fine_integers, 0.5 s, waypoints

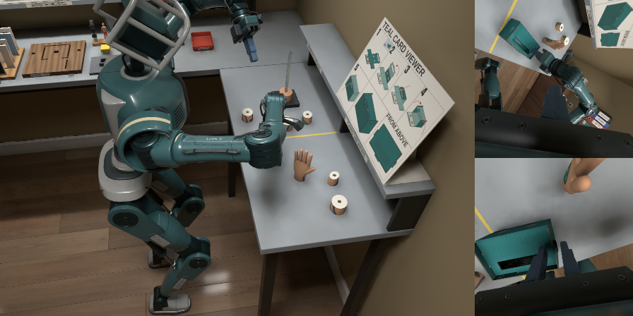R 430 -69 78, 1 0 -100, -18 -98 0, 24. L 392 101 343, 19 -74 -65, 33 -57 75, 0. Base. Camera 135 -1083 1124, 12 68 -72, 99 -16 1
43047,-6947,7806,-31287,2773,-147,2429,39182,10087,34255,22233,4837,341,0,0,0,0

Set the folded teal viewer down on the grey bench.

41884,-8514,15323,-31167,2711,-39,5980,39203,10031,34266,22224,4846,378,5049,16,40,-2
